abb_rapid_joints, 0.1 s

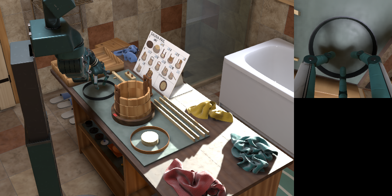R joints -77 45 49 -38 -81 -106, 265 523 901, 0 0 -100, -99 -10 0, 48, tips 0 -32 152, 28 16 152, -28 16 152. Torso joints 735. Base. Camera -20 -1516 2184, 23 79 -56, 96 -29 -1
MoveAbsJ [-77.5,44.5,48.8,-38.3,-80.9,-106.3], vmax, fine, tool0;
g_MoveTo 47.5;
Set_thumb [0.0,-31.9,152.4];
Set_index [27.5,15.9,152.4];
Set_middle [-28.1,16.2,152.1];
Set_torso [735.4];
Set_base [0.0,0.0,0.0];

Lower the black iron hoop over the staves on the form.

MoveAbsJ [-77.4,45.0,44.0,-38.8,-77.4,-103.5], vmax, fine, tool0;
g_MoveTo 66.9;
Set_thumb [0.0,-43.9,152.4];
Set_index [37.5,21.9,152.4];
Set_middle [-38.1,22.2,152.1];
